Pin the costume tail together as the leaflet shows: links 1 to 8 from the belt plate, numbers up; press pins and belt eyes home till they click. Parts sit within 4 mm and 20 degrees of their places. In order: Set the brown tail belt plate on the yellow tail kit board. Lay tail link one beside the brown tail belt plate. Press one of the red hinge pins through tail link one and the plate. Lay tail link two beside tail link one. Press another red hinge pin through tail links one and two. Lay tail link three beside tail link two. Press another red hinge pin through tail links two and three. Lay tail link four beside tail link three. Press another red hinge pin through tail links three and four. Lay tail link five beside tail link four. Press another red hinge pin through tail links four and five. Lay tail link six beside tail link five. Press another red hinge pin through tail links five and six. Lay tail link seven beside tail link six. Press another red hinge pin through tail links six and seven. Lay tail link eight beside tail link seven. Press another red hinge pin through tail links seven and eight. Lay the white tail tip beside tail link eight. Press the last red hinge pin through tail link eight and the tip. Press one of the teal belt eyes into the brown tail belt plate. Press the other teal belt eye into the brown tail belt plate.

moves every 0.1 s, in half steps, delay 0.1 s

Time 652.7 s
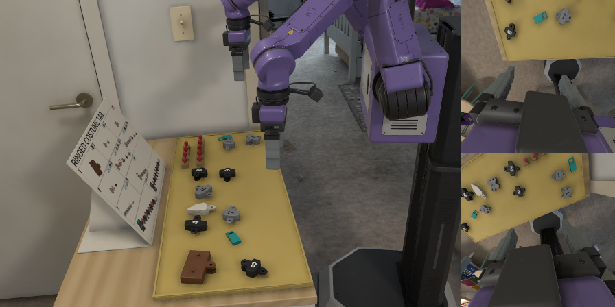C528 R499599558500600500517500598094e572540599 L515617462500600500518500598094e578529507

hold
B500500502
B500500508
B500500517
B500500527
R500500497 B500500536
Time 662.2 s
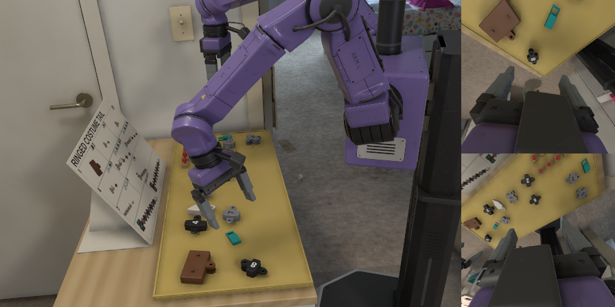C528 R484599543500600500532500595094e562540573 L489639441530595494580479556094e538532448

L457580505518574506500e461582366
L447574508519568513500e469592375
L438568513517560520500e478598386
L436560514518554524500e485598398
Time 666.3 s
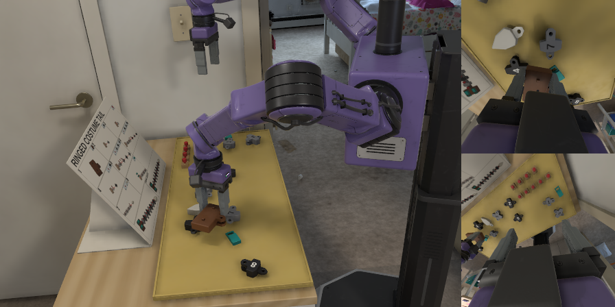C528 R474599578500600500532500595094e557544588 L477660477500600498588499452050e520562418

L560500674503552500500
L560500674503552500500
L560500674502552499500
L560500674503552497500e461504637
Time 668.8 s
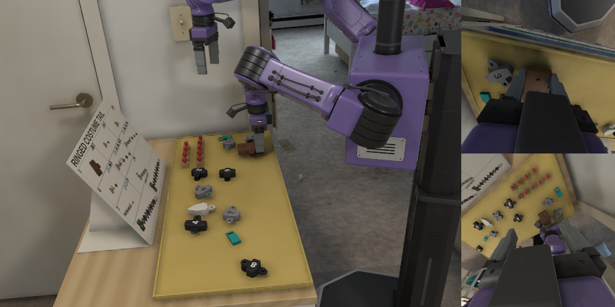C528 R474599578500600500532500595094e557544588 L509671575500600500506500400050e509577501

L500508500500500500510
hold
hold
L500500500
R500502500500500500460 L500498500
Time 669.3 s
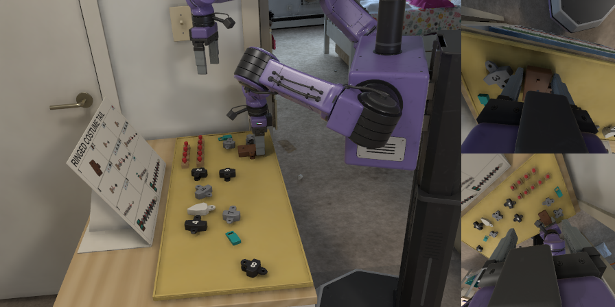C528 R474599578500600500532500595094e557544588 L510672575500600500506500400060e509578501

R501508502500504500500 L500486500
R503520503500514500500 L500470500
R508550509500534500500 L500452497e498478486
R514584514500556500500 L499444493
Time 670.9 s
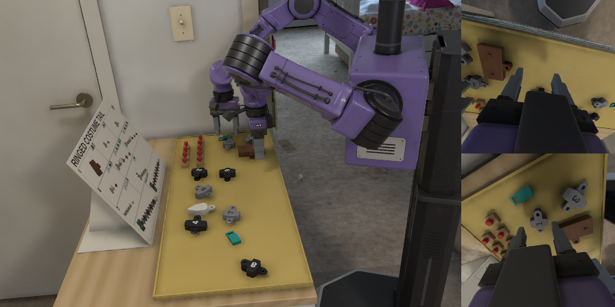C528 R483664589501600500598499482054e547554581 L508660547500600500506500400060e503563474

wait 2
R500500500
hold
R500506500
R502520499
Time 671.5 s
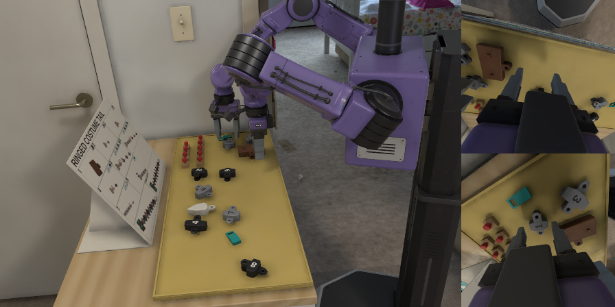C528 R483665589501600500598500479054e546556581 L508660547500600500506500400060e503563474

R503532500
R503540500
R501536502
R500526500500498503500
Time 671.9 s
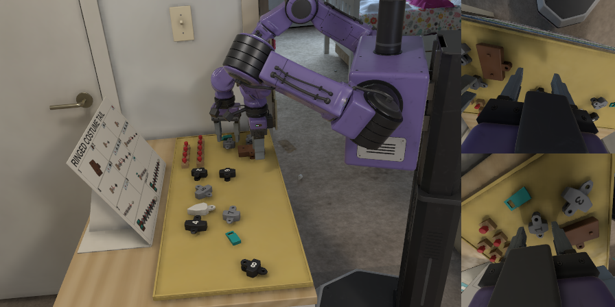C528 R484669589501600500598499479054e545558581 L508660547500600500506500400060e503563474

R500514500500498503474
hold
R502500499500500500500
hold
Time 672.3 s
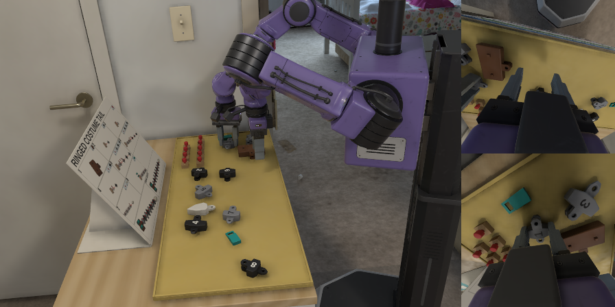C528 R484672589500600500598500480041e544559581 L508660547500600500506500400060e503563474

R500492500 L498500494
R500476500 L496500485
R500454500 L491498458
R502434499 L482498422
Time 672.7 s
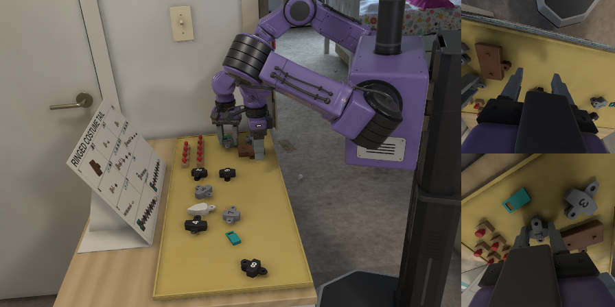C528 R484671589500600500598500480041e544559581 L507660546500600500506500400060e503563474

R502434496500490500500 L475498388
R505448491500476500500 L471500368e502496371
R510470481500452500500 L474500378
R515488472500424500500 L480502407
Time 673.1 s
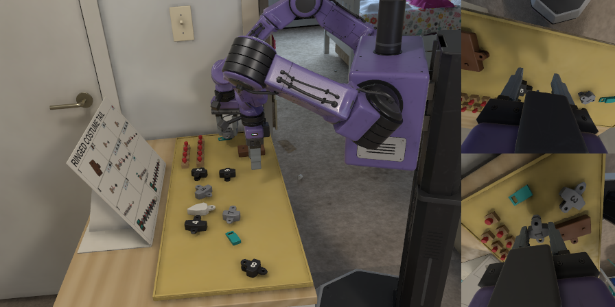C528 R484661588499600500599501487041e548553581 L504660529499600500506501400060e503561460

R520496465500400500500 L488500445
R525500458500384500500e513488531
R525500455499376498500e511490535
R527500451499374498500e509492536 L500500497
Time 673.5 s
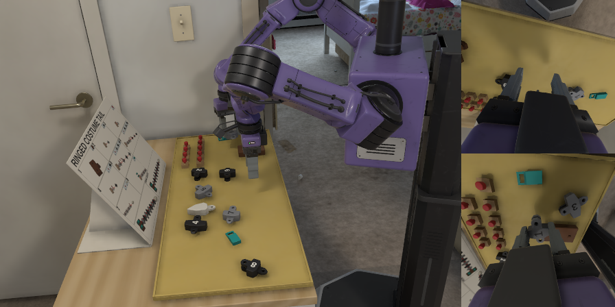C528 R487661583499600500593501538041e551551583 L502660520500600500506500400060e504562448

R526498453500372500500e508494535
R527500451500372500500e508498535
R527500454500372500500e507502536
R527500454500372500500e505506537
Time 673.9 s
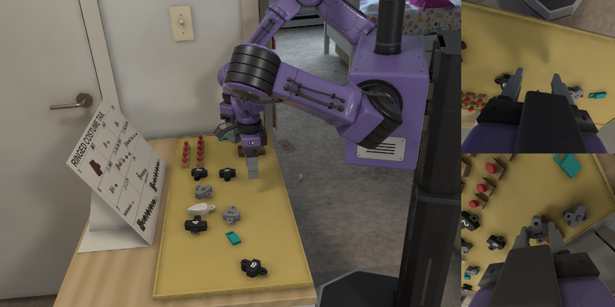C528 R491660576500600500554500584041e552549589 L502660520500600500506500400060e504562448

R527500454500372500500e504508536
R526500453500372500500e502510537
R527500451500370500500e498514535
R527498451500370500500e498516535
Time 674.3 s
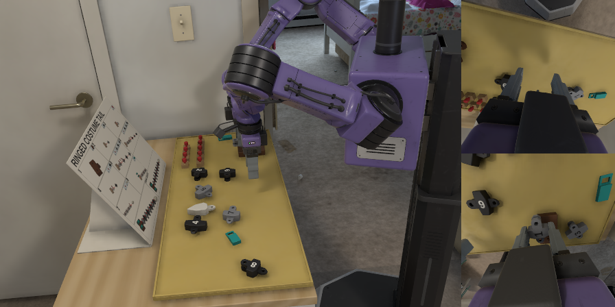C528 R496661568500600500479500598041e553550594 L502660520500600500506500400060e504562448

R527500451500372500500e495520535
R527498454500372500500
R527500454500374500500
R525502455500376500500
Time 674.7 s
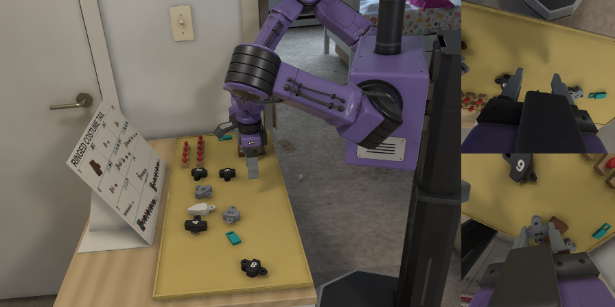C528 R500660560500600500421500561041e552553600 L502660520500600500506500400060e504562448

R524512460500390500500
R519528466500410500500e480538517
R512540477500436500500e478538511
R507546486500462500500
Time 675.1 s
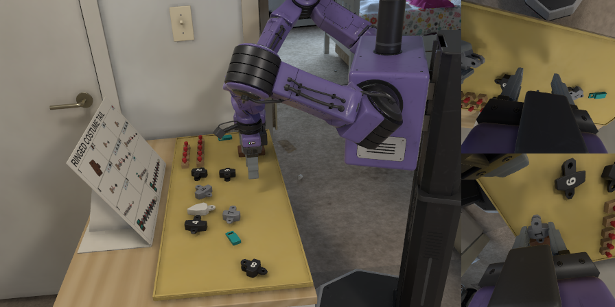C528 R503663554500600500400500507041e551557603 L502660520500600500506500400060e504562448

R503538495
R502524496498494501500
R502510499
hold
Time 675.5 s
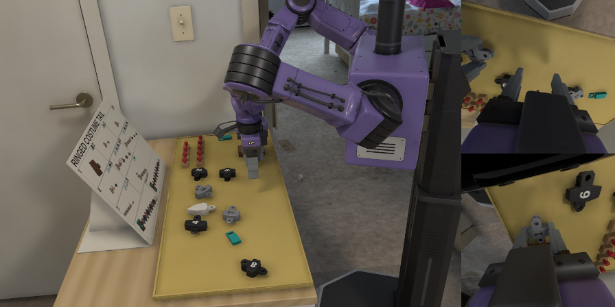C528 R504668553500600500400500495041e547562603 L502660520500600500506500400060e504562448

R501500502500500500500
hold
R500502500
R499510498500498500500
R499520496
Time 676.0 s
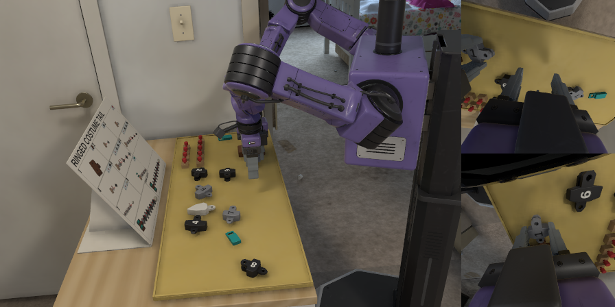C528 R504669553500600500400500495041e547562603 L502660520500600500506500400060e504562448

R499524498
R498520504
R499512514
R499506524
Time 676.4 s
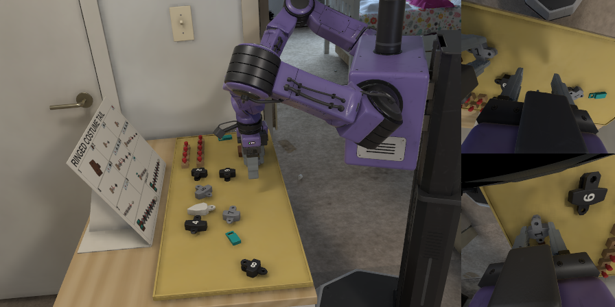C528 R504672553500600500400500494041e546564603 L502660520500600500506500400060e504562448

R500502528
R500500531
R499500527
R499500521
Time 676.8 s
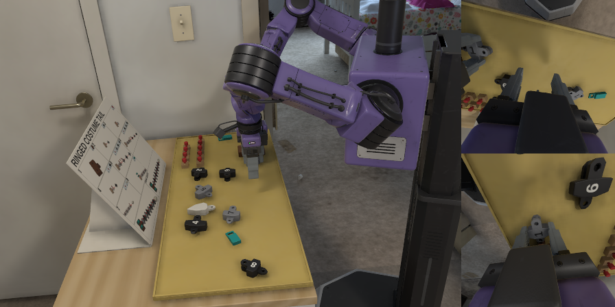C528 R504672556500600500400500494041e547564605 L502660520500600500506500400060e504562448

hold
R499500506500500500510
hold
hold
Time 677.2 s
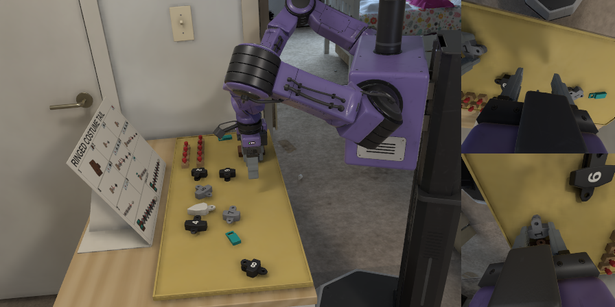C528 R504672559500600500400500494043e548564607 L502660520500600500506500400060e504562448

hold
R500498500 L498500501
R500484500 L493500504500496500500
R500466500 L484500508500488500500
R498450501 L458502522500466500500
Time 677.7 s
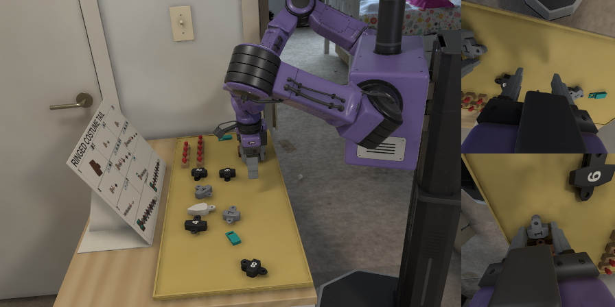C528 R503672559500600500400500494051e548564607 L501660520500600500506500400060e504562448

R494442505502504499500e522478510 L433504538500442500500e491506542
R477454522502516499500 L398506556500416500500
R455472540502532499476 L376508570500398500500
R423490567500556500500 L359508578500386500500
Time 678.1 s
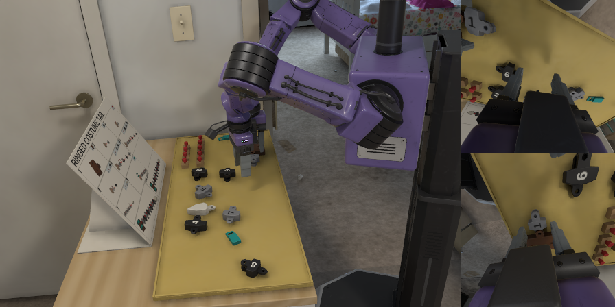C528 R503664560500600500400500496051e551560608 L493661525500600500531500405060e503562454

R398498590500574500500 L356508581501382502500
R379500608500588500500e476538499 L367510575501390502500e488542601
R370500616500594500500 L385514565501404502500e491550589
R367500619500598500500 L416518546501430502500
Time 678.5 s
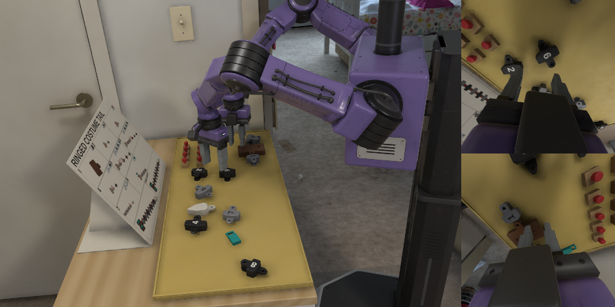C528 R489663572501600500405501530027e550563608 L471662536501600499580499440060e501566470

R367502619501598502500 L446518529501456502500
R377504608501590502500 L473514515501478502500
R394506594501578502500
R421512568501556502500
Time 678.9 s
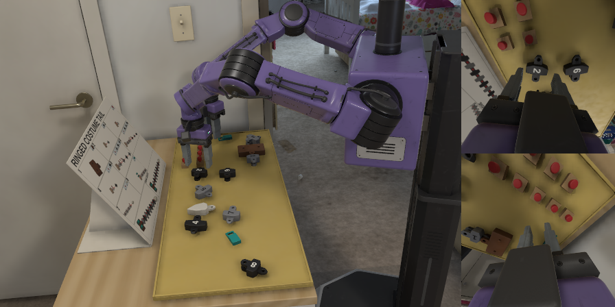C528 R468663590501600500433501574027e543574605 L460665543501600500595499467060e500573479

R451514544501536502500
R474512522
R489508509501508502500
hold
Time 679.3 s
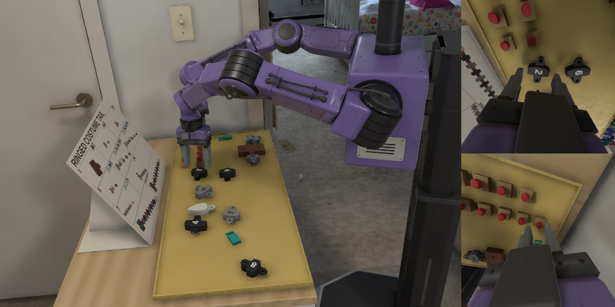C528 R458665599501600499453501588027e538585601 L460665543500600500595500469060e500573479

hold
hold
R500506500
R502512499500500503500
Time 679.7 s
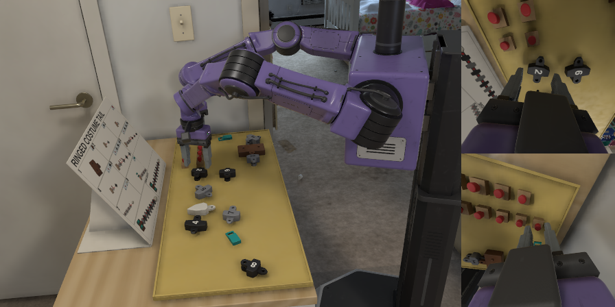C528 R458665600501600500455500589027e538586600 L460665543500600500595500469060e500573479

R502520499
R502520499
R502516499
R500510500500500500473
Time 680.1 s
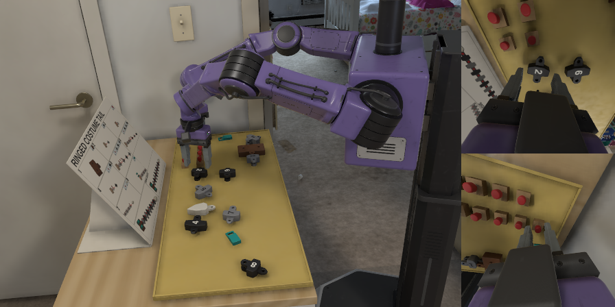C528 R458668600500600500455500589027e538586601 L460665543500600500595500469060e500573479

hold
hold
hold
R502498499
R502482499
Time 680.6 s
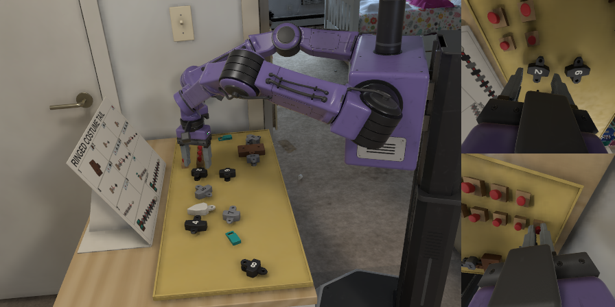C528 R458669600500600500455500589012e537587601 L460665543500600500595500469060e500573479

R500462500
R500440500
R502430499
R509442492
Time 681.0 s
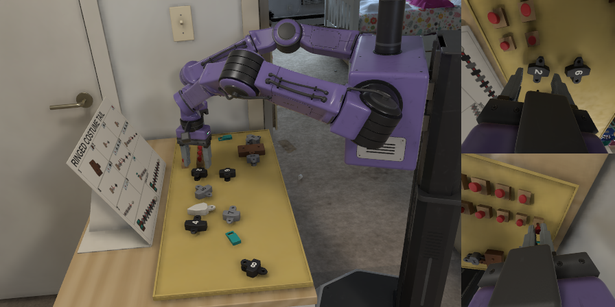C528 R458663600500600500455500589012e538584601 L460665543500600500595500469060e500573479

R520462483500498500500
R549482462500492500500e526440525
R581494441500486500500
R613498416499480498500
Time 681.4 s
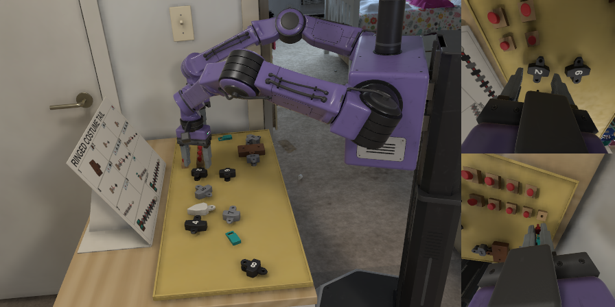C528 R460657597499600500454500589012e540577602 L460665543500600500595500469060e500573479

R635498400499478498500
R649498391500476497500
R652500389500476497500e556414495
R643506396500476497500e546432490
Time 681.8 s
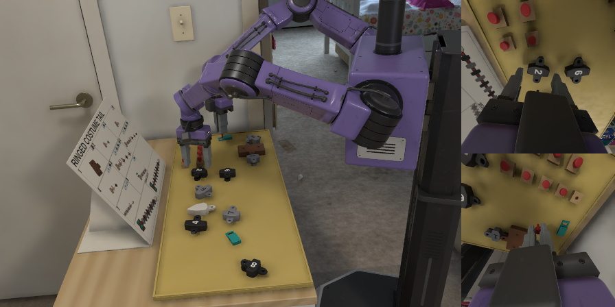C528 R482657581499600500443499582012e549561606 L460665543500600500595500469060e500573479

R626512408499480498500
R594518432499484498500 L500500500
R562522456
R532516476
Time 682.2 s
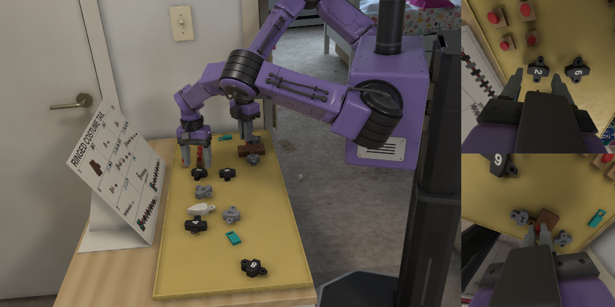C528 R500659568499600500435499576012e556551603 L460665543500600500595500469060e500573479

R514510488499498498500
R505504496
hold
hold
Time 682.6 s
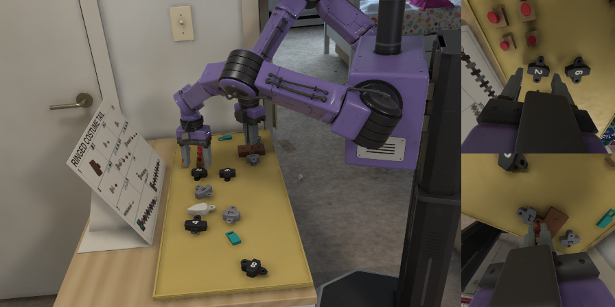C528 R503660566500600500433500575012e556551602 L460665543500600500595500469060e500573479

hold
R498506501 L500510500
R498514501 L500520500
R498524501 L503528500
R500530500 L501532502
R500534500 L500528500
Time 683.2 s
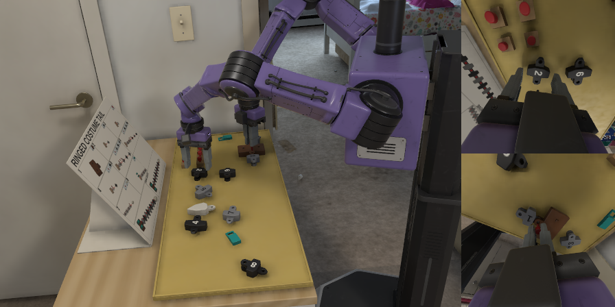C528 R503662566500600500433500575012e555552602 L460667543500600500595500469060e500574480

R500536500 L500526500
R500534500 L500518500
R500532500 L500512500
R500522500
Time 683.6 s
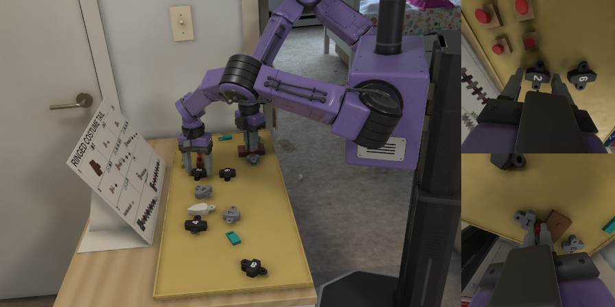C528 R503667566500600500433500575012e552554601 L460672543500600500595500469060e499577481

hold
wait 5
L497500503
hold
hold
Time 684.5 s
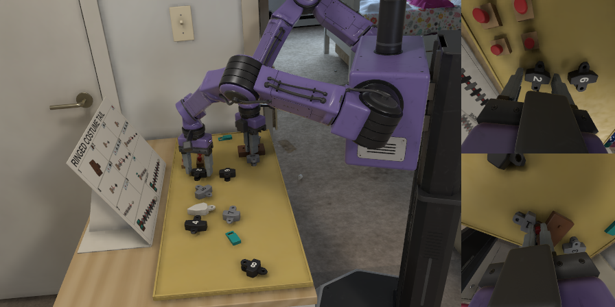C528 R503669566500600500433500575012e552555600 L460672543500600500595500469060e499577481

L498502501
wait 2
R500506500
R498504501500500500515 L500502500498500501476
hold
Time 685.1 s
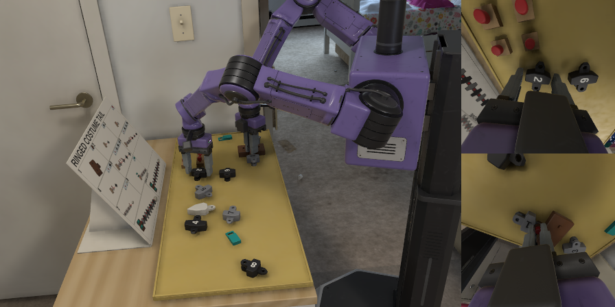C528 R503669566500600500433500575015e552554600 L460672543500600500595500469060e499577481

R498500501
L500500500500500500500
R502494499 L500498500
R500486500 L500482500
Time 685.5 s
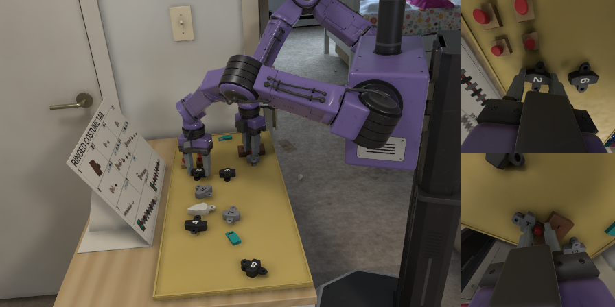C528 R503669566500600500433500575027e551555600 L460672543500600500595500469049e500577481

R500476500 L500462500
R501466502 L502440499
R506462508 L510430499500498500500
R518470524e527484527 L533442499500492500500e513454481
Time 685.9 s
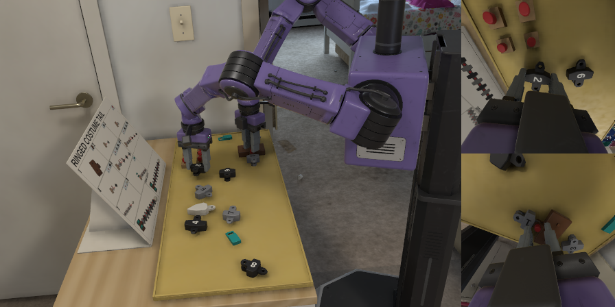C528 R503666566500600500433500575027e553553601 L460667543500600500595500469049e500574480

R533480546e536484540 L563464497500484500500e519450482
R550486576e553482557 L607484497499474498500e527436485
R565488597e569478567 L644494495499466498500e542422494
R570488603e576480569 L670498494499460498500e554414505
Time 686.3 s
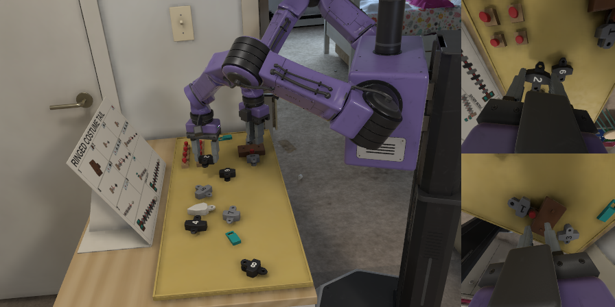C528 R508662573499600500433500575027e558550606 L470661543499600500597501477049e503566477

R568490594e574484563 L678502492499458498500e561418517
R550494570 L657518491499462498500
R533496546 L626534491500470497500
L582546492500480497500
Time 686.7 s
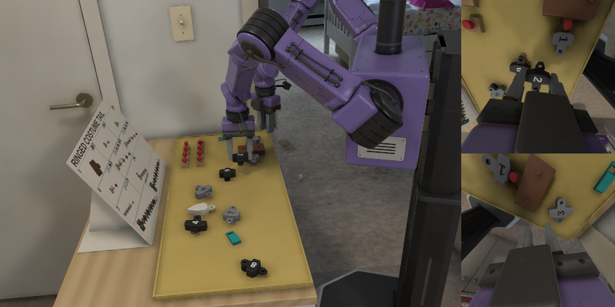C528 R517660586499600499433500575027e570547616 L494661542499600500600501496049e512553479

R506500510 L546546496
L519534497
L507520499500498500500
hold
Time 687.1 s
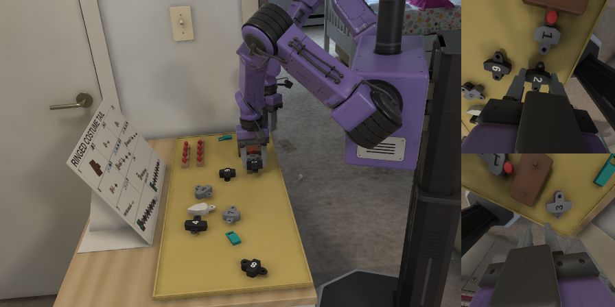C528 R519660589500600500433500575027e572547618 L504668541500600500600500505049e515552484

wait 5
L500498500
hold
hold
L501512502500502500500
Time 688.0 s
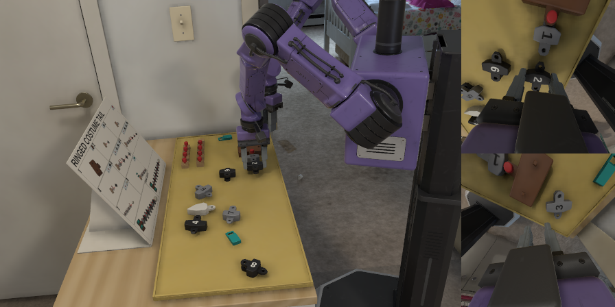C528 R519660589500600500433500575027e572547618 L504668541500600500600500505049e515552485

L500522503
L499526506500504500500
L499520508
L500512516
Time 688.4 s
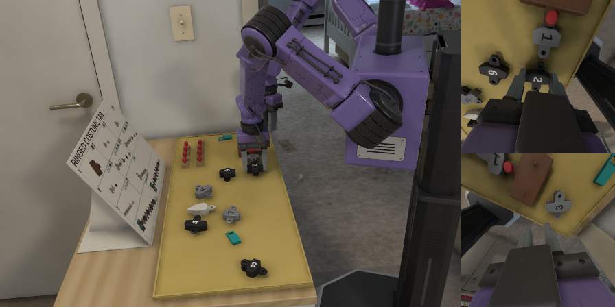C528 R519660589500600500433500575027e572547618 L504671542500600500600500504049e514554487

L501506523
L499502530
L500500531
L499500527
